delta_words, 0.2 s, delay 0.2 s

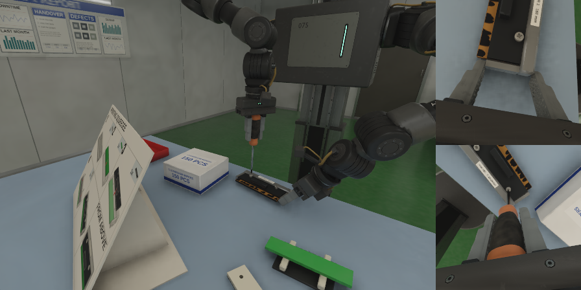R 114 225 657, 0 100 0, -94 0 -34, 29. L 212 374 549, -42 79 45, 73 0 68, 58. Base. Camera 392, 0 36 93, 100 0 0

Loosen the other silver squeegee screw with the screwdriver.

R left 1 away 1 cw 57 close 29 L right 0 tipaway 0 close 10 B500500500
